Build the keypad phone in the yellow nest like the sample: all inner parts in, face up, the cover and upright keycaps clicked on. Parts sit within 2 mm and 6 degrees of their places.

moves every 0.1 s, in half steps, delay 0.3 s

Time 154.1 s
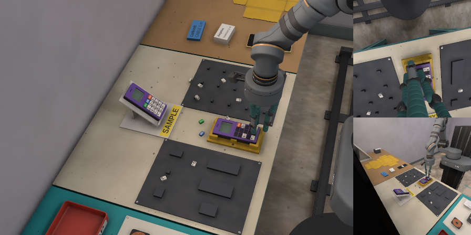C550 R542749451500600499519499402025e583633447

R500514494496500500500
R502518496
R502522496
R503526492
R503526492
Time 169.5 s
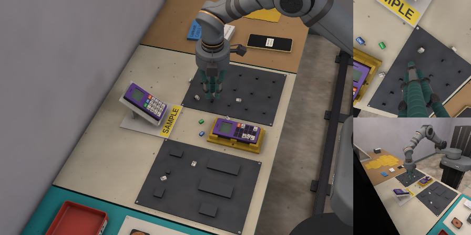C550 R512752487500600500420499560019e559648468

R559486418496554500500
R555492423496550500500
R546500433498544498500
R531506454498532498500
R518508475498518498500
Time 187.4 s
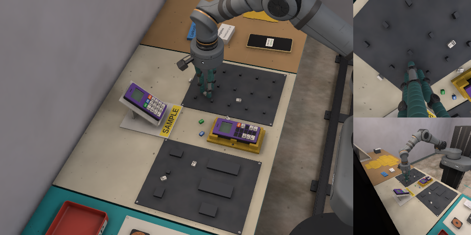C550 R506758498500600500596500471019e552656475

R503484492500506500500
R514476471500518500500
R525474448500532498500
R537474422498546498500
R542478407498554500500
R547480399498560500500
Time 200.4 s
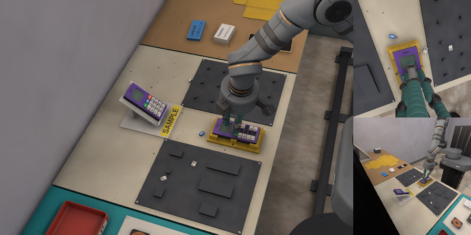C550 R524749454496598519483481597025e569636443

R498484504500514504500
R497498512498530506500
R495504522495554510500
R494506530493574514500
R492508534491584515500
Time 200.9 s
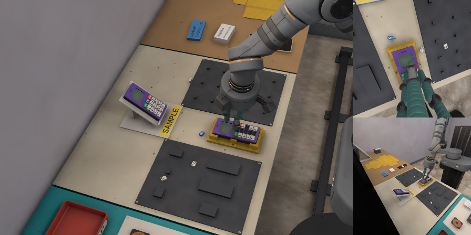C550 R524745455496598520490480597025e571634443

R492508534489588515500e502516524
R492508534491588515500e501518522
R494508534491588513500e501522522
R492510534491590513500
R492514534491590511500
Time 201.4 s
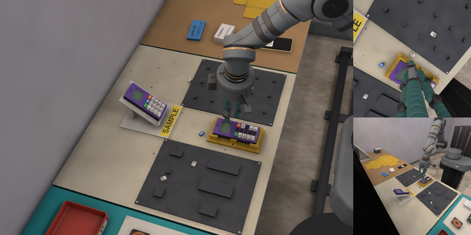C550 R522747463497599515559490580025e571637448

R494516534491586509500
R492516532493580510500
R494514524495564508500
R497508516496542506500
R499504508498520502500
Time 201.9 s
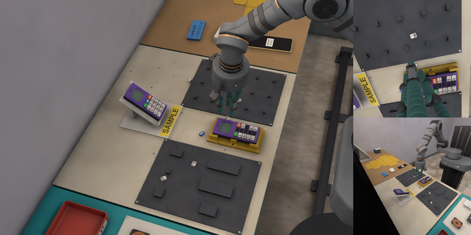C550 R520750472498600509599501511025e569642454

hold
hold
hold
R500510502500500500500
R498520504
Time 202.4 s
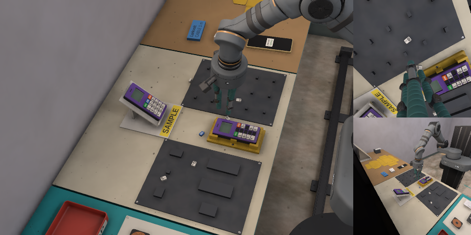C550 R519752475497600508599504484025e568645457

R498526504
R498524502
R500518502
R500512502
R494506502
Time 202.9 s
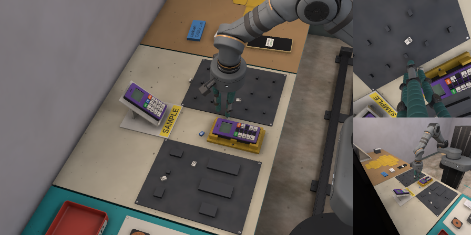C550 R519756475497600508599504484025e567647458

R488506503
R480506505
R478504505
R474504506502500502500
R473504510
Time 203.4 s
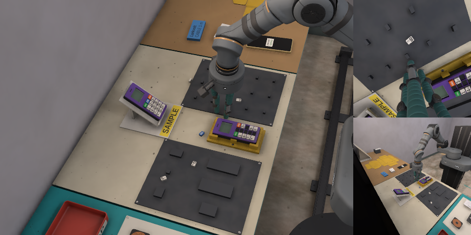C550 R518758476497600508599504484025e565649458

R473504510
R473504510
R473504508
R474504504
R474504500e486516499
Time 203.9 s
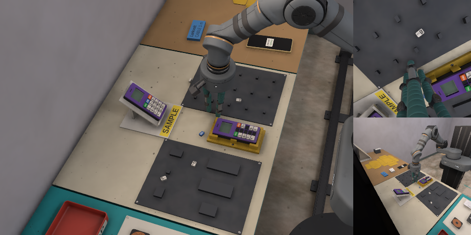C550 R511758477497600508599504484025e561651460

R474504496
R476504494
R476504492
R480504493
R486504493
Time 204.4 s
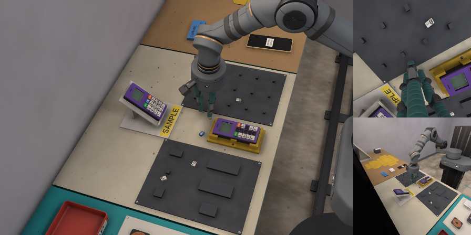C550 R505758478497600508599504484025e556654460

R492504495
hold
R500498498500504500500
R502492496500510498504
R511486491498528494500
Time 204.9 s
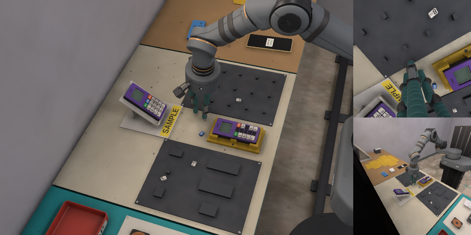C550 R501758476497600508599504484025e553655459

R517484483497542490500
R515488481497542490500
R511492485497534492500
R509496493498520496500
R504500498500506498500
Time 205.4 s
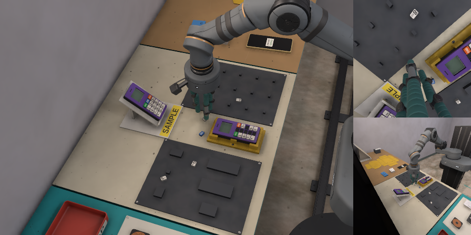C550 R504755473504600506593499463029e552654458

hold
hold
R498506500500494500500
R498512498500490500500
R498518498500488500500
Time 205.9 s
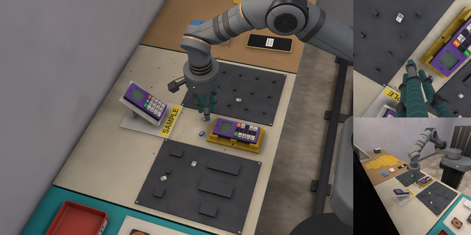C550 R505754472507600505587496452029e551654458

R498520498500488500500
R500516500
R500510500
hold
R500500500500500500487
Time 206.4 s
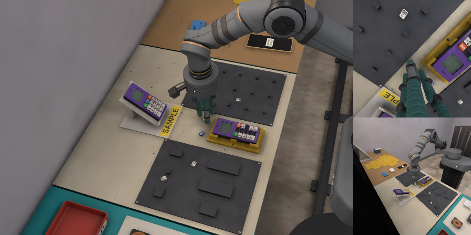C550 R504758472507600505591496459029e550655458

hold
hold
hold
hold
hold
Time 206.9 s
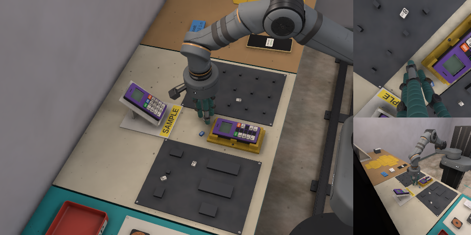C550 R504759472507600505591496460021e549656458

hold
R500492500
R500482500
R502470500500498500500
R504462498498492500500
R513462491498470500500
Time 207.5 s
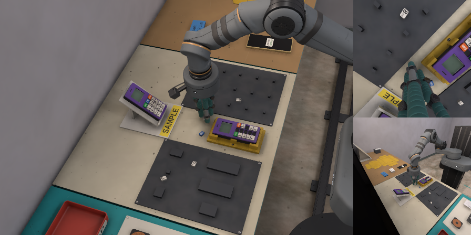C550 R504758472507600505591496460019e549656458

R525470484496444500500
R535480478496422500500e545470487
R542484477496410500500e547470487
R544488473496404500500e547468485
R544490473496402500500e545468487
